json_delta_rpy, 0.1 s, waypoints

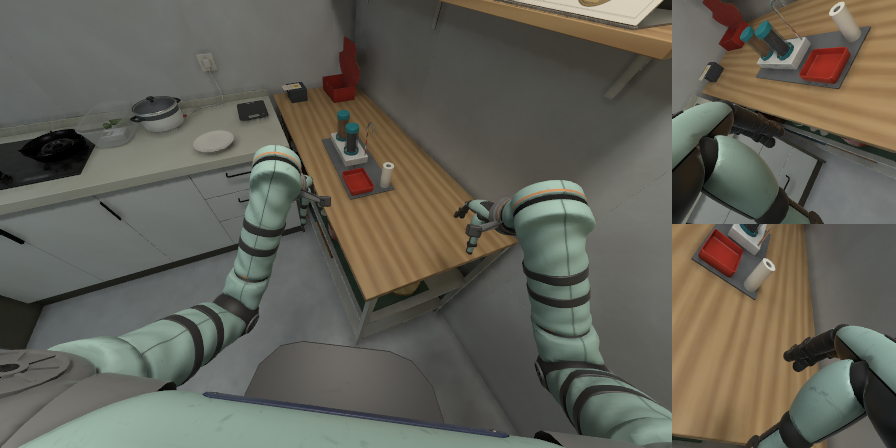R 412 -251 254, 0 0 -100, 100 0 0, 81, tips 13 -10 103, 18 89 104, 3 90 105. L 451 117 257, 0 0 -100, -100 0 0, 81, tips 13 10 103, 18 -89 104, 3 -90 105. Base. Head 6 50. Camera 85 5 667, 61 7 -79, 10 -99 -1

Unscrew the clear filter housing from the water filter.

{"right": {"position": {"x": 1.5, "y": -0.3, "z": -0.5}, "rotation": {"roll": -0.1, "pitch": 0.0, "yaw": 0.0}}, "left": {"position": {"x": 1.2, "y": 0.2, "z": -0.6}, "rotation": {"roll": -0.1, "pitch": 0.0, "yaw": 0.0}}, "base": {"forward": 36.3, "left": 81.9, "turn_left": -9.5}, "head": {"pan": -0.4, "tilt": -0.1}}
